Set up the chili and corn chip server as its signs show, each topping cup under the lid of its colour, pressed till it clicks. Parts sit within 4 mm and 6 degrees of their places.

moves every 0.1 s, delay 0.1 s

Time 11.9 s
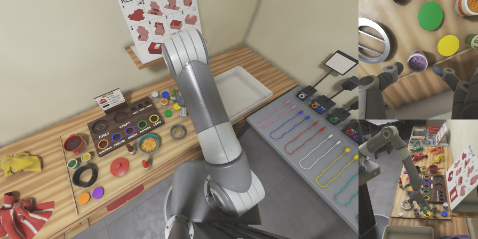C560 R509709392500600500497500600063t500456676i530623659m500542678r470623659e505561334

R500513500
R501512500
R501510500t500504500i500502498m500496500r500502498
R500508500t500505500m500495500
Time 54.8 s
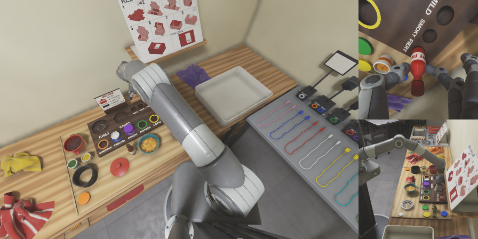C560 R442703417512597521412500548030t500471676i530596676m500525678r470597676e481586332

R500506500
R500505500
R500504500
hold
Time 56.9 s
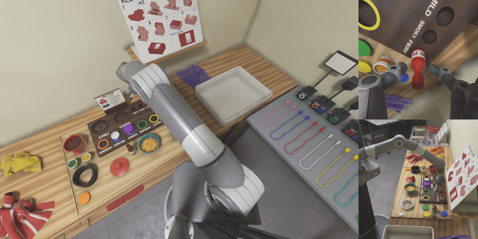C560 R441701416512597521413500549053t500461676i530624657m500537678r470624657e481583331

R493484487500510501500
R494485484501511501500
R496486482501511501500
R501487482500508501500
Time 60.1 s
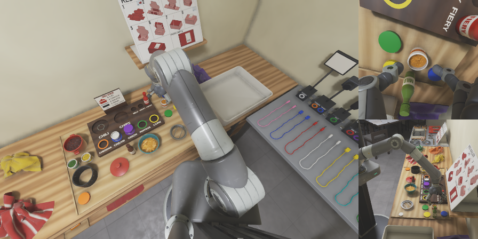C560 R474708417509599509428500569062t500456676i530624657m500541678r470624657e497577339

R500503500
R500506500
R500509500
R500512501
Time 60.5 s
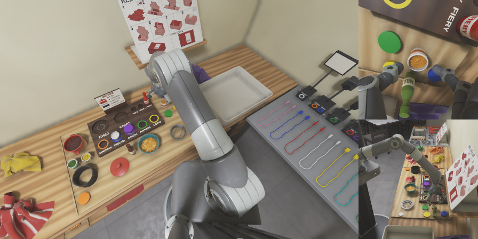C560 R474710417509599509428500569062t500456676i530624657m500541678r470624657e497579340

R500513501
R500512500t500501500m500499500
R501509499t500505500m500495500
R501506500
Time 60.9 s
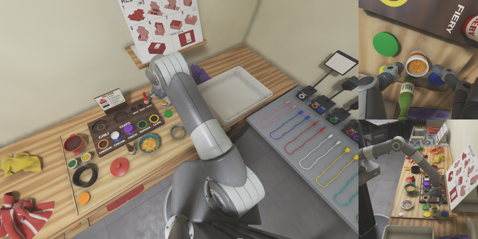C560 R474716417509599509428500569061t500457676i530624657m500541678r470624657e496583341

R500503500t500505500m500495500
Rt500505500m500495500
Rt500505500m500495500
R500500500t500501500m500495500
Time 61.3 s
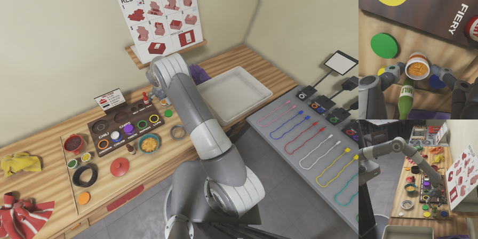C560 R474717417509599509428500569050t500462676i530624657m500535678r470624657e496583342

Rt500501500m500499500
Rt500504499i500498502m500495499r500499501
Rt500506499i500493506m500493498r500495504
Rr500492507
Rt500506499i500492506m500492498r500492507
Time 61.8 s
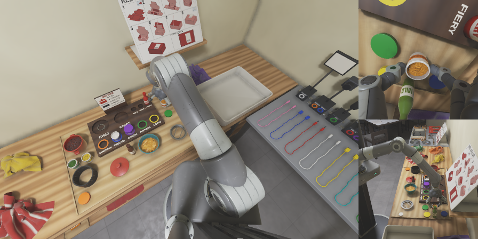C560 R474717417509599509428500569047t500463676i530621660m500533678r470621660e496583342

Ri500492506r500492506
Ri500492506
R501496499i500492505r500495503
R501490498i500493504r500494504
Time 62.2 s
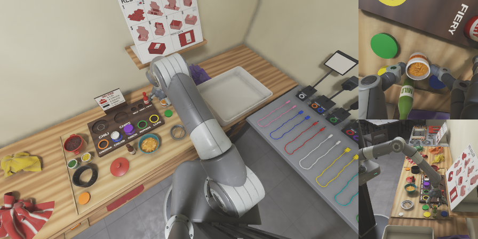C560 R474717417509599509428500569046t500463676i530612667m500533678r470612667e496583342

R501481496500501500500i500495503r500493504
R502473493500502500500i500494503r500493504
R502465488500502500500i500494503
R502458484500503500500r500495502
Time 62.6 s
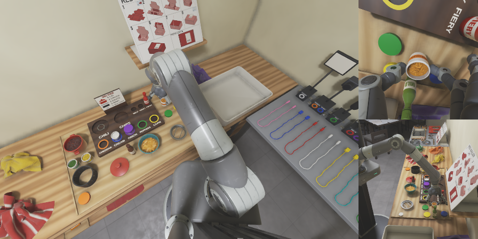C560 R475707414509599509429500570046t500463676i530604672m500533678r470605671e497573337

R499457480500504500500
R495462477499504500500
R488471474499503499500
R481481471499503499500
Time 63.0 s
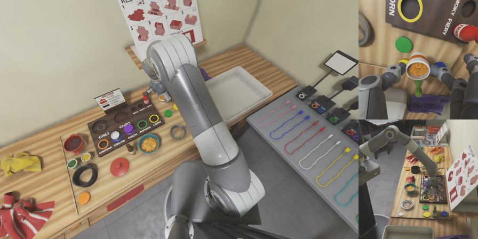C560 R473690405508599509433499574046t500463676i530601673m500533678r470600673e498559327

R472489469
R465496467
R460500467500501500500
R458502468
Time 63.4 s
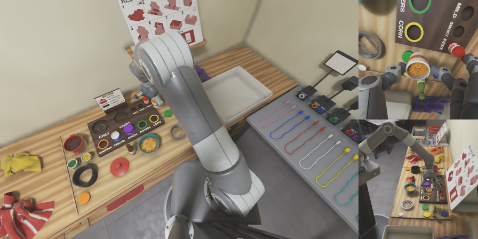C560 R460686391509599508435500576046t500463676i530601673m500533678r470600673e491555318

R458503469499500500500
R458504470
R457503471500499500500
R457503471e477509482
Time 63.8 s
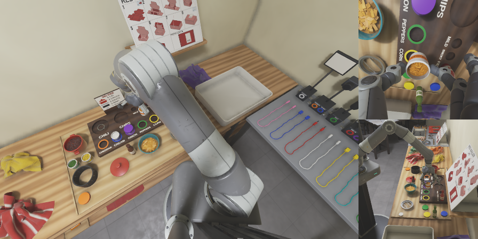C560 R440687377509599508435500576046t500463676i530601673m500533678r470600673e482558311

R457504470500498500500
R457503471
R458503471500498500500
R458503470500497501500
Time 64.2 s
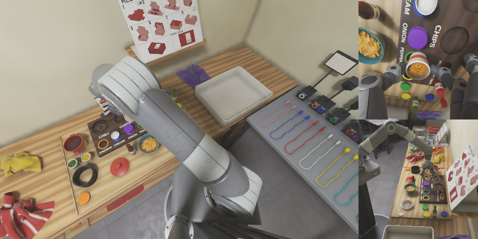C560 R421689364510599508433500574046t500463676i530601673m500533678r470600673e473563304

R459504470500496501500
R459505471500496500500
R459507471500496500500
R460510471500496501500
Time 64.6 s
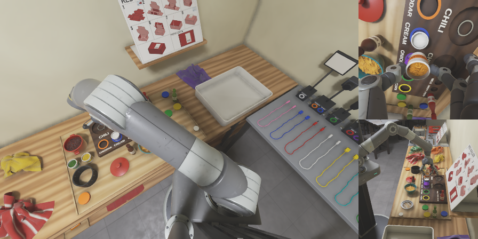C560 R402691351509599509429500570046t500463676i530601673m500533678r470600673e464571298

R463514473
R466519476
R473522481
R481522487
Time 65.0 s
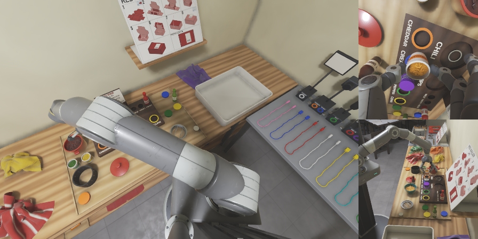C560 R386699340509599509427500568046t500463676i530601673m500533678r470600673e456583294

R488518493
R494514496
R498509498
hold
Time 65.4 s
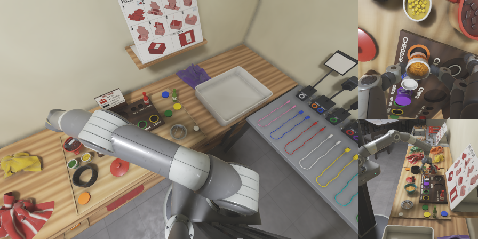C560 R381706336508599509427500568046t500463676i530601673m500533678r470600673e454590294

hold
hold
R500499500500501500500
R500500500
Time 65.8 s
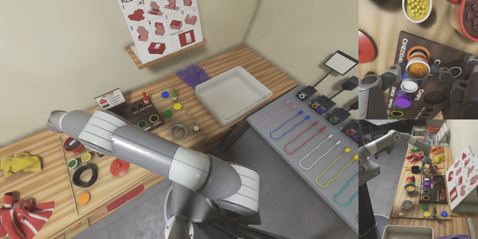C560 R381707336508599509427500569046t500463676i530601673m500533678r470600673e454590294

R500503500
R500506501
R500509501
R499510500
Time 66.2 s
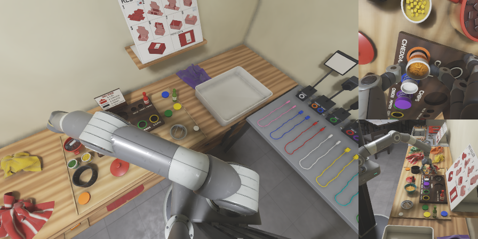C560 R381709337508599509428500569046t500463676i530601673m500533678r470600673e453592294

R500509500
R501508500
R500505500
R500503500
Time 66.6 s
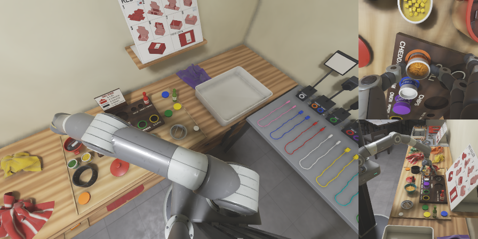C560 R381713337508599509428500569046t500463676i530601673m500533678r470600673e453595294

R500502500
hold
hold
R501500499t500504499m500495499
R501499499t500501500m500498500
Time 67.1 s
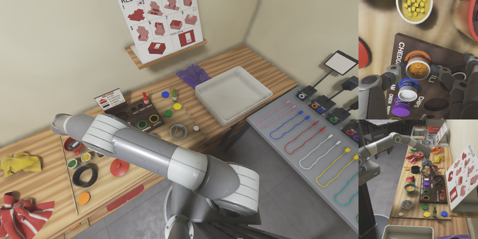C560 R381714337508599509428500569046t500464676i530601673m500533678r470600673e452595294

Rt500499500m500501500
Rt500497500m500502500
Rt500496500m500503500
Rt500495500i500502499m500505500r500502499
Rt500495500i500512493m500506500r500512493
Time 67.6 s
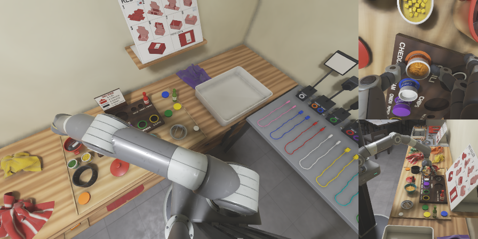C560 R381714336508599509428500569052t500461676i530601673m500536678r470600673e453595294

Ri500515490r500518489
Ri500516490r500518488
R500497500i500512491r500513491
R500492500i500509493r500508494
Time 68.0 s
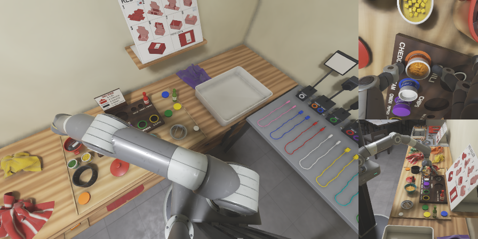C560 R381714336508599509428500569061t500457676i530618663m500541678r470618662e453595294

R501486500t500505500i500505495m500495500r500505496
R502480500
R505477499t500505500m500495500
R513478497t500502500
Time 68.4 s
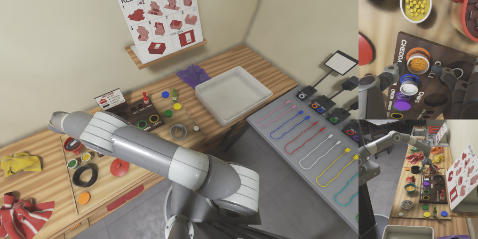C560 R381707337508599509428500569054t500460676i530620661m500537678r470625657e454588293

R523479495t500505499i500503498m500493499r500498502
R532479492t500501500i500505495m500498500r500500499
R539480491t500505499i500503497m500494499r500498501
R542482490t500501500i500503497m500501500r500502498
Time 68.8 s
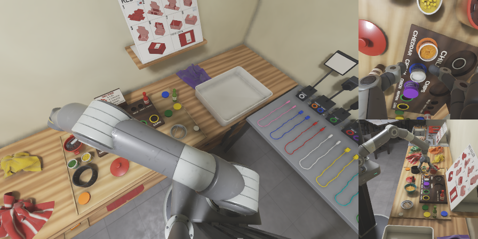C560 R393697334507599509427499569047t500463676i530622659m500533678r470622659e462570291

R544484490r500505496
R544486490r500505496
R543487490r500503497e521470490
R539488491
